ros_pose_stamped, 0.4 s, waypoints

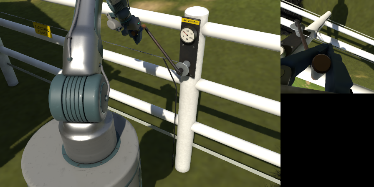R 298 672 1154, 39 21 -90, -71 69 -14, 0. Camera 99 -524 1736, 13 78 -61, 98 -19 -4
pose: {position: {x: 0.2980, y: 0.6717, z: 1.1538}, orientation: {x: -0.391, y: 0.892, z: 0.017, w: 0.224}}
gripper: {position: 0.0000}

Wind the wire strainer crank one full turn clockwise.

pose: {position: {x: 0.3735, y: 0.5975, z: 1.2228}, orientation: {x: -0.395, y: 0.887, z: -0.020, w: 0.240}}
gripper: {position: 0.0006}
